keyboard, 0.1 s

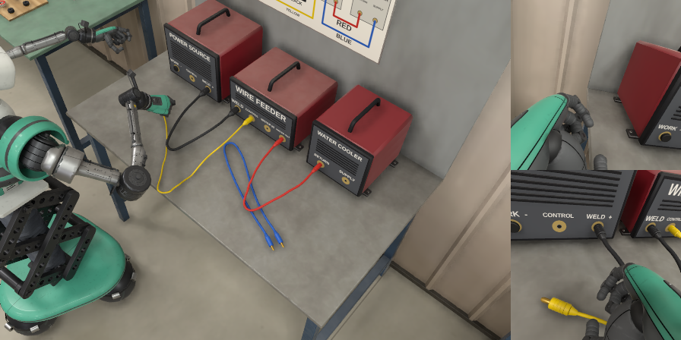R -348 1347 1344, -14 91 39, 96 3 27, 15, tips 17 25 106, 17 68 107, 6 43 74, -10 40 67, -21 39 60. L -516 1286 1654, 77 57 -28, -44 16 -88, 25, tips 16 -19 107, 17 -74 108, 6 -44 75, -10 -40 66, -22 -39 60. Base. Camera 1398, 1 79 61, 100 -2 0

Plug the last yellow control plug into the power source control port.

R> a1 f11 w8 x2 thumb 0 -2 1 index 0 2 1 middle 0 1 1 L> x1
